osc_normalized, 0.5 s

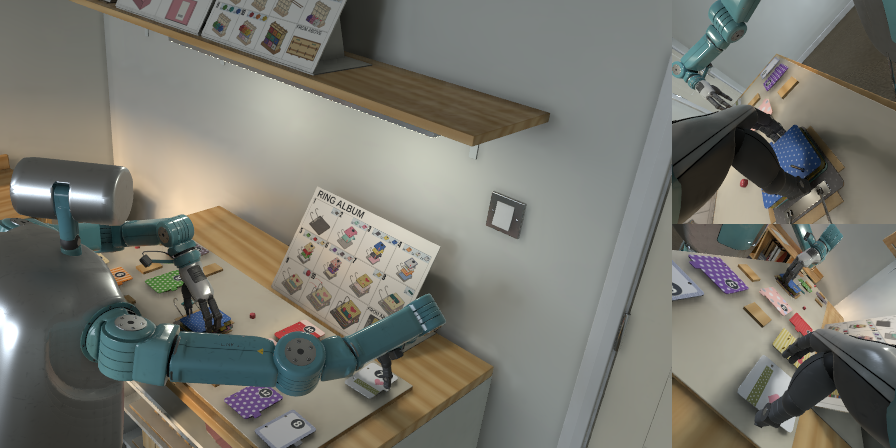R 588 -411 52, 0 1 -100, -7 100 1, 87, tips 15 -4 124, 21 98 125, 5 98 125. L 424 -11 39, 5 -1 -100, 0 100 -1, 72, tips 16 -3 124, 21 -90 125, 4 -91 126. Base. Camera -363 -1175 1005, 65 62 -44, 71 -70 8

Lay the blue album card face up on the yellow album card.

[0.000, 0.000, 0.000, 0.000, 0.000, 0.000, -0.82, 0.000, 0.000, 0.000, 0.000, 0.000, 0.000, 0.000, 0.000, 0.000, -0.001, 0.006, -0.004, 0.000, 0.000, 0.000, -0.20, -0.009, 0.001, 0.005, 0.000, 0.000, 0.000, 0.000, 0.000, 0.000, 0.000, 0.000, 0.000]
